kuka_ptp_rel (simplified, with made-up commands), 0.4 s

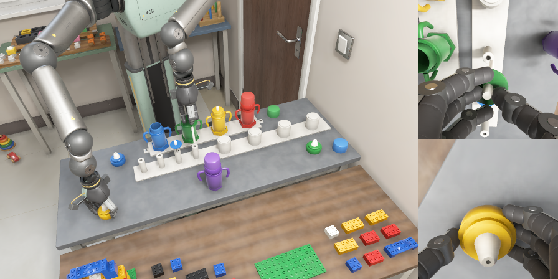R joints 83 57 -125 63 -52 13 -97, 515 -556 22, 0 0 -100, -94 -34 0, 51, tips 0 -36 144, 23 23 145, 0 33 146, -23 25 146. L joints 101 -19 -112 64 -71 20 -29, 509 -162 207, 1 0 -100, 92 -39 1, 8, tips 0 12 144, 23 -4 145, 0 -13 147, -23 0 144. Torso joints 823. Base. Camera 1294 -616 933, -61 41 -68, 61 79 -7

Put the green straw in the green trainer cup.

R: PTP_REL {A1 -0.16, A2 -0.12, A3 -0.01, A4 -0.20, A5 0.12, A6 0.09, A7 -0.01}
R: GRIP(36.3)
L: PTP_REL {A1 8.81, A2 8.63, A3 5.15, A4 24.43, A5 1.20, A6 -0.17, A7 16.51}
L: GRIP(0.0)
SET_torso({t1 0.9})
